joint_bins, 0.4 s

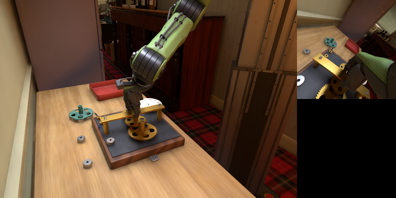R joints 1 27 71 -102 127, 283 -451 94, -8 4 -100, -72 -69 3, 23, tips 15 27 124, 24 65 125, 7 65 125, -10 43 56. Torso joints 930. Base. Camera 825 -232 430, -86 -27 -44, -30 95 1

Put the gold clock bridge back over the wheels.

129 128 125 130 127 22 128 124 130 128 130 129 128 130 129 128 128 128 128 128 128 128
